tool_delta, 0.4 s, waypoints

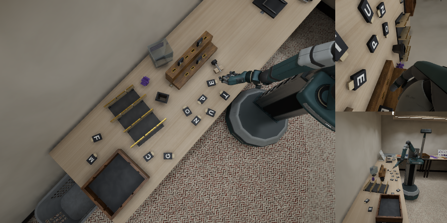R 345 1103 432, -32 71 63, -90 -1 -44, 39, tips 15 10 124, 15 84 125, 6 44 74. Base. Camera 1221, 0 98 19, 100 0 0

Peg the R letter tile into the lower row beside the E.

R554418533509501508501t500500500i500500500m500500500 B500500500
